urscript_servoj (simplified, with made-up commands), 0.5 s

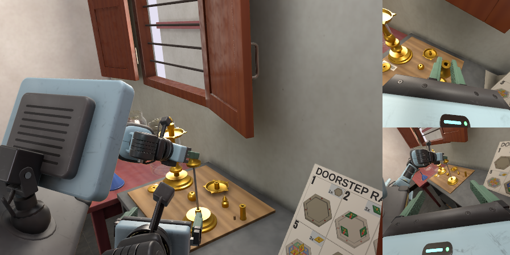R joints 102 36 -24 130 -83 68 18, 404 -57 361, 20 94 -28, 96 -24 -11, 110. L joints 140 67 -81 134 -134 113 88, 503 396 274, 67 57 -47, 64 -77 -1, 22. Torso joints 296. Base. Camera 420 -587 718, 9 94 -34, 99 -12 -9
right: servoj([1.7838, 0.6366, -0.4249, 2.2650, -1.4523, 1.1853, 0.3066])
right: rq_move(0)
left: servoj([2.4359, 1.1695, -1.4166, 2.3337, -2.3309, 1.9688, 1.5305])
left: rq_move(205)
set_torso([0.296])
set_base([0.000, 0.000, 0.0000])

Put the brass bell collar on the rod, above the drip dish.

left: servoj([2.4042, 1.1821, -1.4302, 2.3536, -2.3618, 1.9547, 1.5532])
left: rq_move(234)
set_base([0.000, 0.000, -0.0001])
